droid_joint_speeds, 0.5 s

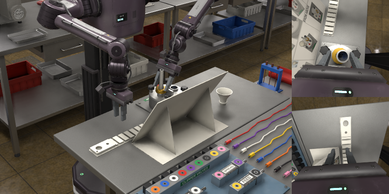R joints 111 54 -127 95 -68 9 38, 494 -333 154, 1 0 -100, -100 -1 -1, 34. L joints 98 37 -123 119 -33 -2 -101, 381 5 126, 3 -50 -87, -100 -5 0, 60. Torso joints 833. Base. Camera 1596 -1192 1013, -65 59 -49, 67 75 1

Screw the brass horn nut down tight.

[0.00, 0.00, 0.00, 0.00, 0.00, 0.00, 0.00, 0.69, -0.24, -0.28, 0.26, 0.24, -0.59, -1.19, 2.02, 0.45, 0.001, 0.000, 0.000, 0.000]
